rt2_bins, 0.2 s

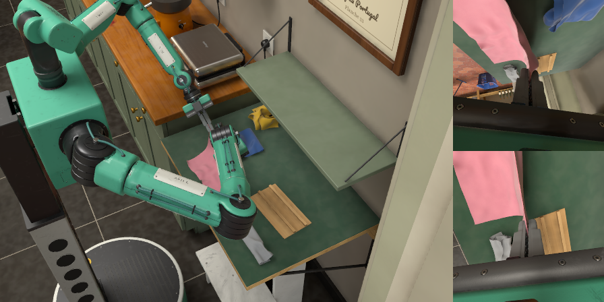R 537 -155 150, 27 14 -95, 96 0 27, 2. L 540 73 148, 14 -70 -70, 93 -15 33, 2. Base. Camera 25 -1251 1504, 28 63 -72, 89 -45 -5

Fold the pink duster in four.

0 149 128 113 127 119 128 255 149 129 113 137 116 121 255 128 128 128
